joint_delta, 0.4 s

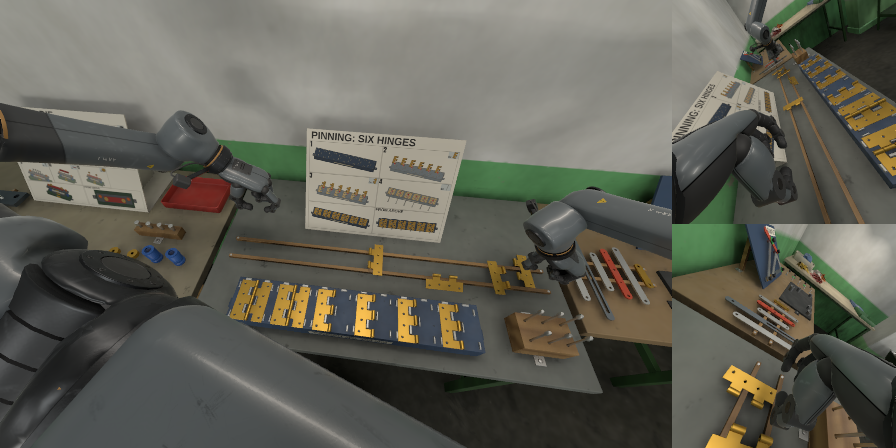R joints 79 53 -105 72 -113 72 -55, 607 -313 75, 4 2 -100, 22 -98 -1, 16, tips 17 23 108, 26 69 109, 6 44 75, -13 41 66. L joints 25 112 -65 107 -25 44 83, 401 380 180, -7 -1 -100, -47 88 2, 15, tips 17 -24 108, 26 -68 109, 6 -44 75, -13 -40 67. Torso joints 781. Base. Head 26 54. Camera 117 32 676, 53 26 -81, 44 -90 0

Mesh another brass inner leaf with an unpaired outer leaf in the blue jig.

R474452509433503496531501t500500500i500500500m500500500r500500500 L500500500500500500500501t500501501i500500500m500500500r500500500 B500500500
